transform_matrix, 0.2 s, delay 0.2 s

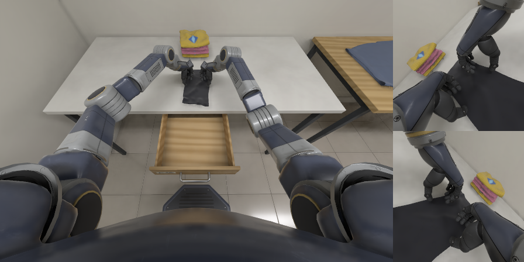R 720 -52 833, -2 9 -100, 88 47 3, 40, tips 15 19 125, 21 74 126, 4 74 125, -12 74 122, -28 76 109. L 727 48 833, -2 -8 -100, -88 47 -2, 39, tips 15 -19 124, 21 -74 125, 4 -74 125, -13 -74 122, -27 -77 110. Base. Head 0 60. Camera 102 0 1345, 50 0 -87, 0 -100 0
right matrix: -0.468 0.884 -0.017 0.720 0.879 0.468 0.092 -0.052 0.089 0.028 -0.996 0.833; gripper: 0.040; thumb: 0.015 0.019 0.125; index: 0.021 0.074 0.126; middle: 0.004 0.074 0.125; ring: -0.012 0.074 0.122; little: -0.028 0.076 0.109
left matrix: -0.467 -0.884 -0.022 0.727 -0.880 0.467 -0.081 0.048 0.082 -0.018 -0.996 0.833; gripper: 0.039; thumb: 0.015 -0.019 0.124; index: 0.021 -0.074 0.125; middle: 0.004 -0.074 0.125; ring: -0.013 -0.074 0.122; little: -0.027 -0.077 0.110
base: 0.000 0.000 0.000
head: -0.002 1.048

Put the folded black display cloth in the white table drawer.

right matrix: -0.468 0.883 -0.016 0.721 0.879 0.468 0.092 -0.052 0.089 0.029 -0.996 0.822; little: -0.028 0.077 0.109
left matrix: -0.467 -0.884 -0.020 0.728 -0.881 0.467 -0.080 0.048 0.080 -0.020 -0.997 0.821; gripper: 0.040
head: 0.000 1.046
